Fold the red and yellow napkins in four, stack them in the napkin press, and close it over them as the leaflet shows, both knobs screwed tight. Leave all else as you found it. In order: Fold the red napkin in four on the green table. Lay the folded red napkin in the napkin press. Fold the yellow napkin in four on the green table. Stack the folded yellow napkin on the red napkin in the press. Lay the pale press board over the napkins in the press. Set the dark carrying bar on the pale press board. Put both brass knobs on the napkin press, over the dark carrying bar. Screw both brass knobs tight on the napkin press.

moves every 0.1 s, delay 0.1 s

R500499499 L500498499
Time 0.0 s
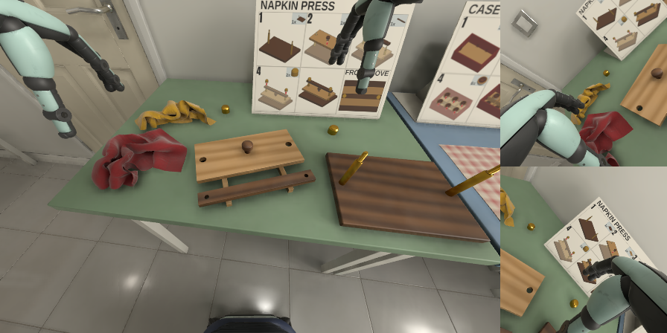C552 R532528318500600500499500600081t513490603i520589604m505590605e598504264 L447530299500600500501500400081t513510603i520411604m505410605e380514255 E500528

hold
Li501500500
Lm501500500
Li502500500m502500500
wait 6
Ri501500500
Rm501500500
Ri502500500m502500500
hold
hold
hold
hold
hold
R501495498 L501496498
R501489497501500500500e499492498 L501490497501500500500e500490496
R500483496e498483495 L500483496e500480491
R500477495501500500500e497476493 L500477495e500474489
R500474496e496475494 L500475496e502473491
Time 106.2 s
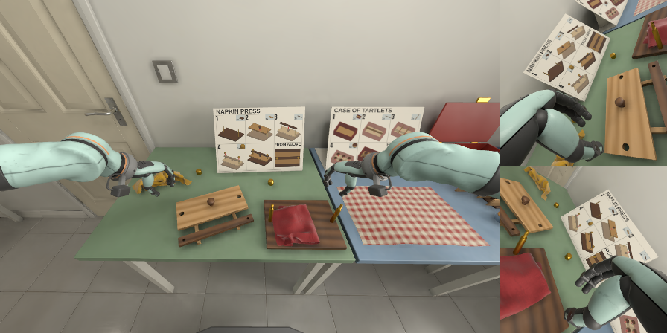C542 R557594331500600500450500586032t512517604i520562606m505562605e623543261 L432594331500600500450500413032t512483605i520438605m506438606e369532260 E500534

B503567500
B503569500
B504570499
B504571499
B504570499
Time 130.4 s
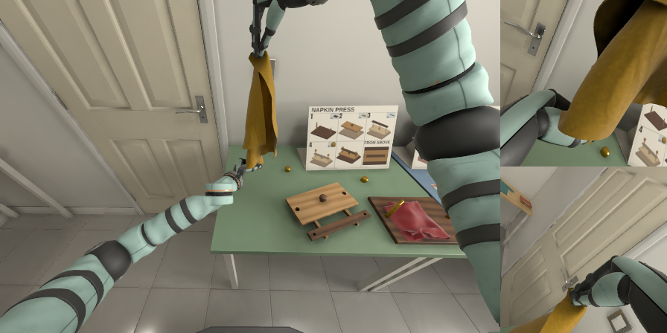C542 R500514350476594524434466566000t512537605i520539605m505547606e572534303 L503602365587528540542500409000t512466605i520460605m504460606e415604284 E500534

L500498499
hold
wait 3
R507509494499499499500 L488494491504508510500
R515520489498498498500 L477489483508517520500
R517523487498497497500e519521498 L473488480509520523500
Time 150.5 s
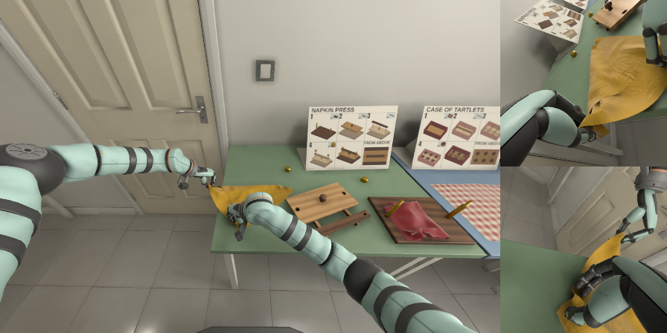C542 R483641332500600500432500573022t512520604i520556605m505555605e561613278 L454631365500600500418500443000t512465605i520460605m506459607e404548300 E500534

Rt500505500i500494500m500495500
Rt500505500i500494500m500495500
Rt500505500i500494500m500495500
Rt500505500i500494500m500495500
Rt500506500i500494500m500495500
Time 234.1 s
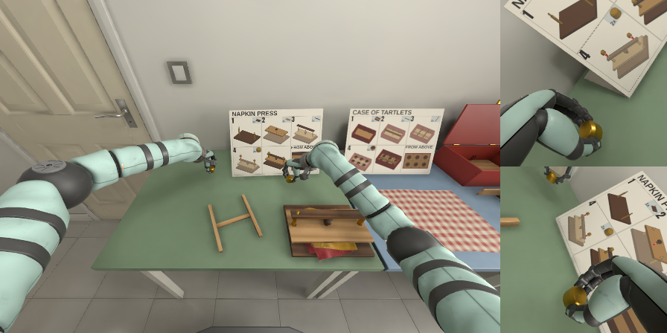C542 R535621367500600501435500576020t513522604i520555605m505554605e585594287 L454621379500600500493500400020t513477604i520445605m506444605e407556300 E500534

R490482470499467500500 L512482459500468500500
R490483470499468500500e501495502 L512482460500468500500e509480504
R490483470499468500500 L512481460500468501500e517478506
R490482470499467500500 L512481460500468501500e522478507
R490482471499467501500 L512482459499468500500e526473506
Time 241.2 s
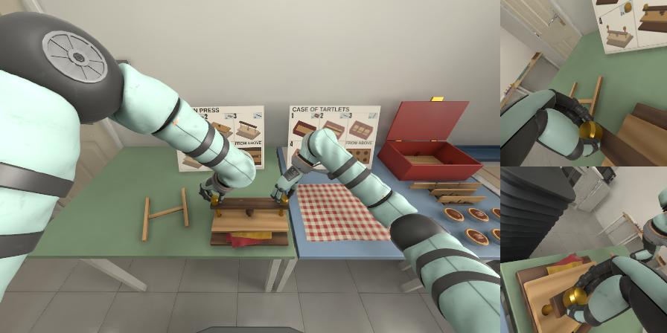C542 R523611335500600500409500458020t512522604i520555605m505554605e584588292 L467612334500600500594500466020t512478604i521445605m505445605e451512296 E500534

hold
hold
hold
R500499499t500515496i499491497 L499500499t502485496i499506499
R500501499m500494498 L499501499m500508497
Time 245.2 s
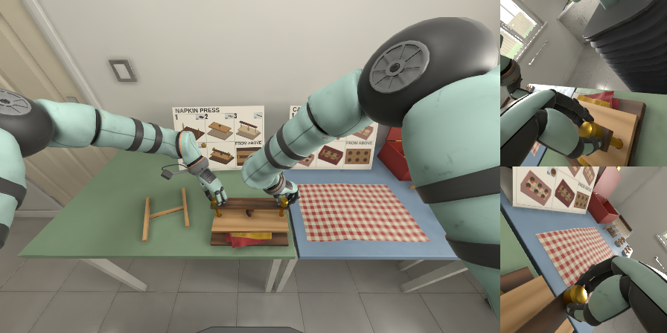C542 R523613333500600500596500526019t513524604i520556605m505554605e535512294 L467613334500600500413500550019t514478605i521446605m506445605e415527299 E500534

R501498500500494500500t500499500i500501500m500501500 L501499499501494500500t500501500i500499500m500499500
R501498501500488500500t500499500m500501500 L500498499501488500500t500501500
R501498501501475499500t500498500i500502500m500502500 L500499499500475500500t500501500i500498500m500498500
R501499500501461500500t500498500i500502500m500502500 L501499499500461500500t501502500i500497500m500498500
R501499499499452500500t500496500i500505500m500506500e538496504 L501498499500452500500t500505500i500494500m500495500
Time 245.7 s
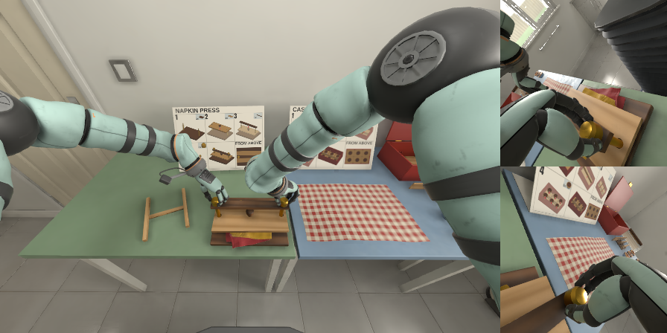C542 R523613334500600500588500547023t514521604i520558605m505556605e538510294 L467613334500600500404499529023t513479605i521444605m506443605e411525297 E500534

R501499498499447500500t499495500m500508500e569511512 L501498498500447499500i499493500m500495500
R501499499500445501500t499496500i500502500m501506500e579520510 L502498499501445499500i499496500
R503498501501446501500m501502500 L502498500500445500500
R503498500501446501500 L501498500500446500500
R501498499500445501500e546509489 L500499500501446500500e527491504
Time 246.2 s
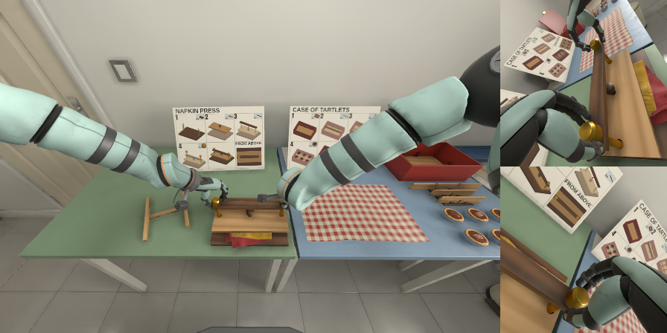C542 R523613334501600500499500600034t513516604i520562605m506563606e575516295 L467613334501600499431500428034t513484605i520437605m506437605e416510292 E500534

R500499499500445501500i500501500 L499499500501446501500e519506509
R500499500500445501500 L499499499500445501500t499500500e514515513
R500498501500445500500 L499499499500445500500e515520515
R500498501500445500500t500503500i499497500m500497500 L500500499500446500500t500495500i500502500m500503500e523519515
R500498501500446501500t500505500i499495500m500494500e482507511 L501500499500446501500t500494500i500505500m500505500
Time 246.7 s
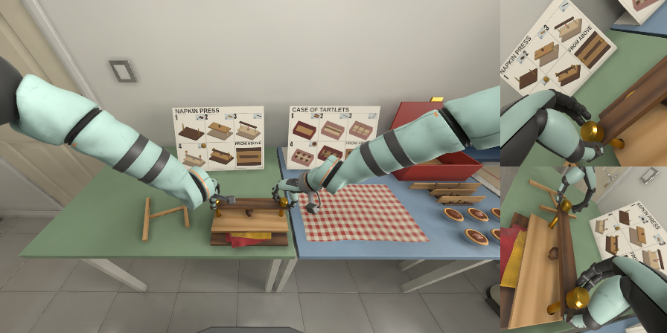C542 R523613334501600500412500548034t513516604i520563605m506563605e577513293 L466613334501600500528500404034t513484605i520437605m506437605e425516298 E500534

R500498500500447501500i500495500e494520513 L502499499500447500500t500494500m500505500
R502499499500454500500t500504500i500495500m500494500e501528514 L504498499500454500500t500494500i500505500m500505500e549497499
R502499500500463499500t500499500i500495500m500494500e498525512 L503498499500462500500t500500499i500505500m500505500e552491492
R501498500500475499500i500495500m500497500 L502498500501475500500i500505500m500505500e541494492
R500499499500487499500t500502500i500499500m500497499 L502498501501487500500i499500500m500505500e523500496
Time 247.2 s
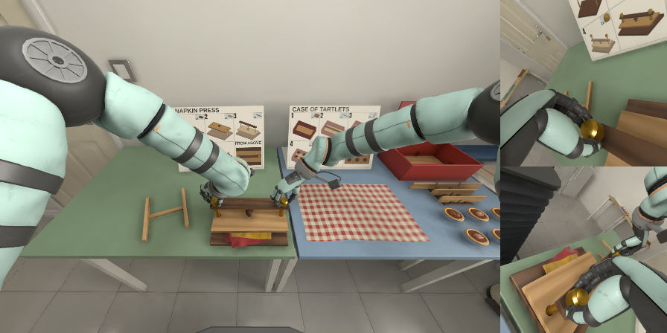C542 R523613334500600500405500470024t513520605i520557605m506557606e575522298 L466613333500600500589500454023t511479605i520443605m506444605e446513297 E500534

R500499499500498500500t500509498i499496498m499494497 L501498500500498500500t502494499i499501499m500502499
R500499499500508500500t501516496i499494497m499492496 L501499499500508500500t502487498i499504499m499504498
R501499499500525500500t501516496i499493498m499491497 L502499499500524500500t502481496i499508498m499506497
R500498499500540500500i499493498 L501498500500539500500t501482495m499507497
R500498499500548500500i499492498m500491497 L500499499500549500500i499509498m500508497e458499504
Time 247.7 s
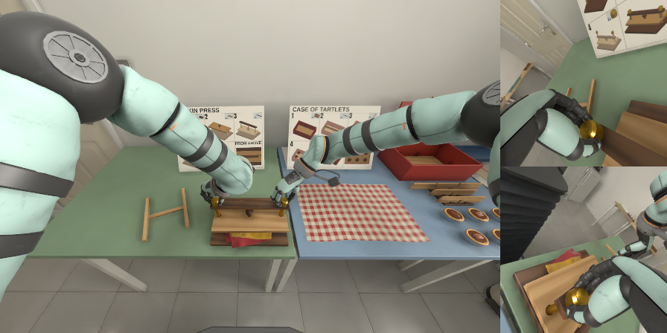C542 R523613334500600500403500476020t512523604i520556605m505556605e577522297 L467613334499600500586501449021t513478604i520444605m505445605e450511295 E500534

R500498499500553500500 L500499499499553499500m500509496e430515509
R499498499500556500500 L500499499500554499500t500485496i499510497e417526506
R499498499500555500500 L499498500501554499500
R500498499501555500500 L500498500500554499500
R500498499501555500500t503516496i499494499e491506507 L501498499500555500500
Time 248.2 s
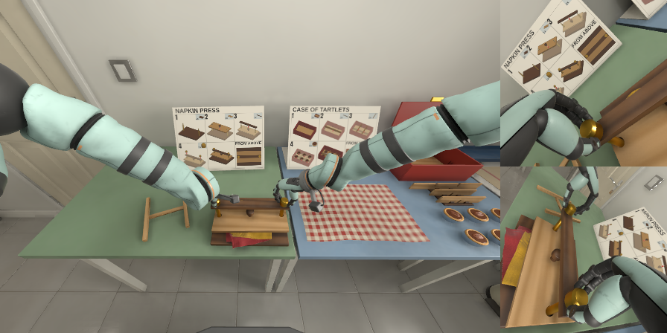C542 R523613334500600500426500568020t512522604i520554605m505554605e579512292 L467613334499600500504500400020t512477604i520444605m505445605e417517296 E500534

R501498499500555500500e494515511 L501498499500555500500
R502499498500555500500e483518515 L501499499500555499500
R501499498500555499500 L502498499500555499500
R500499498500555499500 L502497499501554499500e536487508
R500499498500555499500 L502497498500554500500e522507512
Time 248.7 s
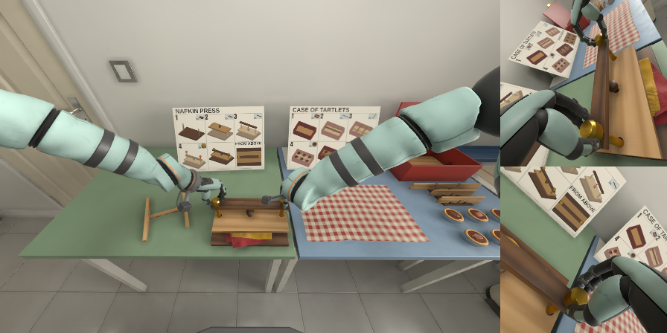C542 R523614334500600500522500598020t513522605i520555605m505554605e570517297 L467614335500600501415500447019t511477604i520444605m505446605e412514292 E500534

R500498498500554499500 L501498497499554501500e507522514
R500499497500549499500e447496496 L500498497499549501500e500529514
R500499498500542500500e445493490 L500498498500541501500e499529513
R500498498501528500500e461496491 L500498497500527500500
R500498498501515500500 L500498497500514500500e502512505
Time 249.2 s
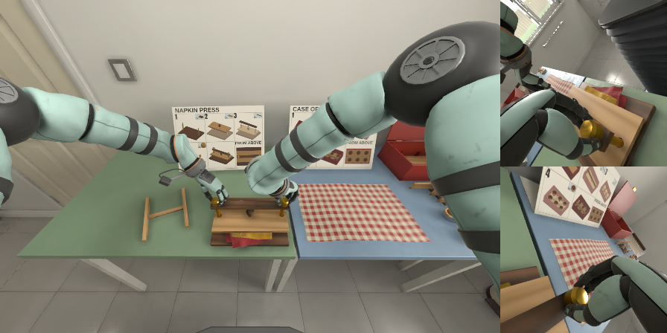C542 R523613333500600500594500534020t513522605i520555605m505554605e537513295 L467613334500600501409500542019t511477604i520444605m505446605e416524299 E500534

Re493502499 L500498498500506500500
R501498499
R501498499500500499500
hold
hold
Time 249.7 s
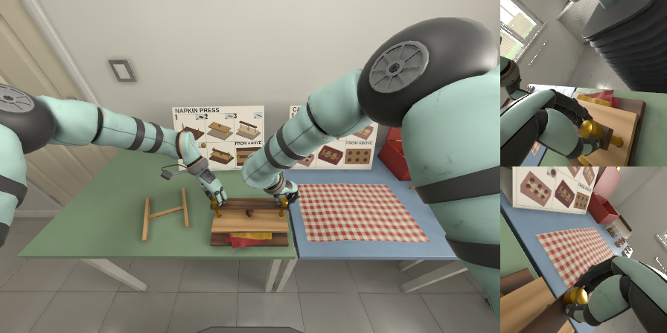C542 R523613334500600500597500526020t513522605i520555605m505554605e535513294 L467613334500600501414500550019t511477604i520444605m505445605e416526299 E500534

R501498499500499500500t500512497i499495498m500495498 L501498498500498500500t500489497i499507498m500506498e498504501
R500498499500497500500t500504499i500498499m500498499 L500498498500497500500t500496499i500502499m500502499e493506500
R500498498500493500500t500499500i500501500m500501500 L500497497500493500500t500501500i500499500m500499500e491505499
R501498498500488500500i500501500m500501500 L500497496500488500500i500499500m500499500
R501498499500475500500t500498500i500502500m500502500 L500497496500475500500t501502500i500498500m500499500
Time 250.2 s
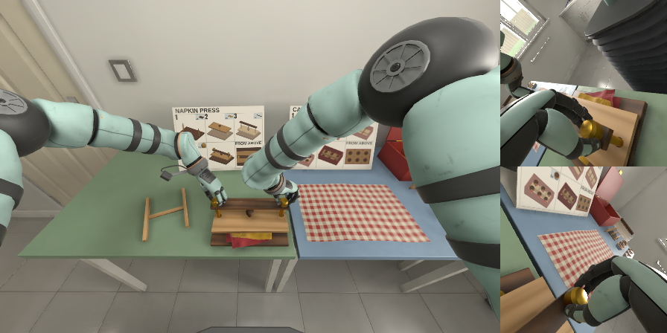C542 R523613333500600500594500533023t514521605i521556605m505555605e536511294 L467613334500600501410500543023t511478605i520443605m505443605e412526298 E500534

R501498499500461500500t500498500i500502500m500502500 L500498497500460500500t501502500i500498500m500498500
R501499498500452500500t500495500i500506500m500507500e539495504 L500498498500451500500t501506500i500495500m500495499
R500499498500447501500t499495500e562508510 L501498498500447499500t501505500m500495499
R501499500500446501500t499497500 L503498499500445499500i500498500m501496499
R502500501500445501500 L503498500500445500500m501499500
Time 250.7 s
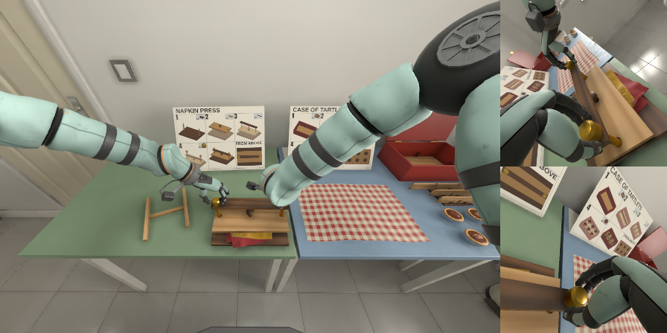C542 R523613334501600500539500592034t513516605i520562605m505562605e560511296 L467613334500600500407500463033t512483605i520438605m505437605e410515292 E500534

R502499499500445501500 L501498499500445500500e528481500
R502499499500446501500t500501500e547509491 L499499499501445500500e523493504
R501499499500446501500 L498499499501445501500e516506509
R499498500500445501500 L498499498500445500500e512516513
R499498500500445500500 L499500498499446500500e514521516
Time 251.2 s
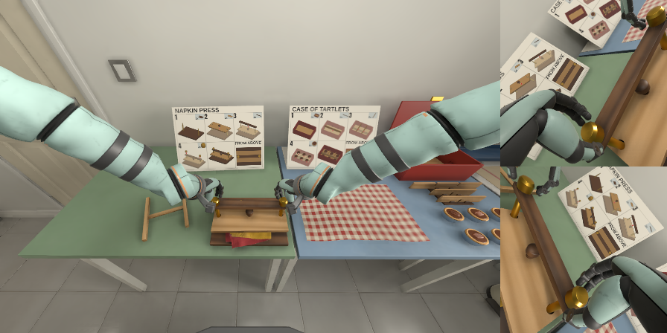C542 R523613334500600500440500580034t513516605i520563605m505563606e580514292 L466612334500600501487501401034t512484605i520438605m506437605e419512295 E500534

R500498500500445500500t500504500i500497500m500497500 L500500498499446500500t500497500i500503500m500502500e529516515
R501498500500446501500t500506500i500495500m500495500 L501499497500445500500t500494500i500505500m500504500
R501499500500447501500i500495500m500495500e496522513 L502499498500446501500i500505500m500504500
R501499500500453500500t500505500i500495500m500494500e500529514 L502499498499453501500t500495500i500505500m500504500e554495498
R502499500500463499500t499500500i500495500m500494500 L502499498500462500500t501500500i500505500m500504500e554490491
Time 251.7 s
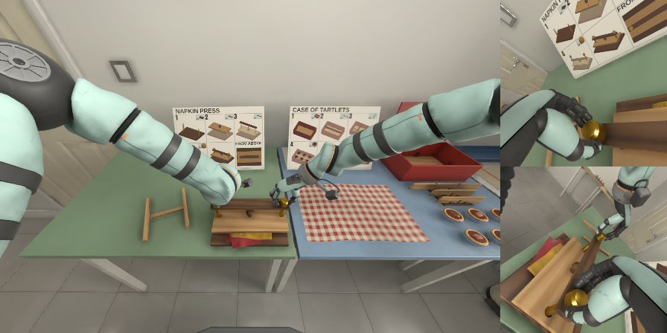C542 R523613334500600501401500490025t514520605i520558605m505558606e577520297 L466613334500600500577500437025t512480605i520443605m506441605e441514298 E500534

R500498500500476499500i500495500m500497500 L501498499501475500500i500505500m500504500e540493491
R499498499500487500500t499504499i499498500m500497499 L500498499500487500500i499500500m500504501
R499499499500498500500t500511497i499495498m500495497 L500498499500498500500t501500500m500504501e507501499
R500499499500509500500t501517495i498493497m500492496 L501498499500508500500m500505500e500498499
R500498499500525500500t502517495i499492497m500492497 L501498499500524500500t501495499i500504499m500502499
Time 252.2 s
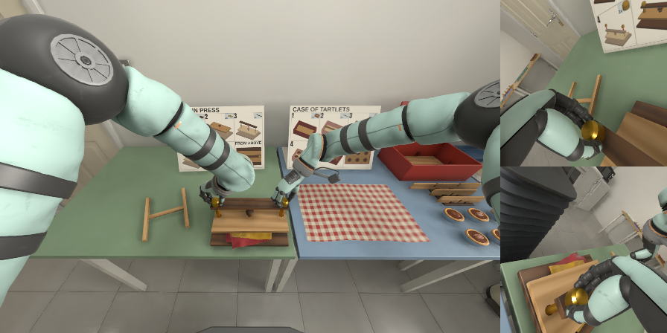C542 R523613333500600500408500462021t512522604i520556605m505556605e576523298 L467613333499600500592501462024t512481605i520443606m506446606e452511295 E500534

R500498499500539500500 L500499499500539500500t501489498i500507499m499504498
R499498499500548500500 L500499498500549500500t501486497i499509498m499506497e453502506
R499498499500553500500 L500499498499553500500t501486497m500507497e425519511
R499498499500555500500 L500499499500554499500t500487496i498511497m500508496
R499498499500556500500 L499498499500554499500t501487496m500509496
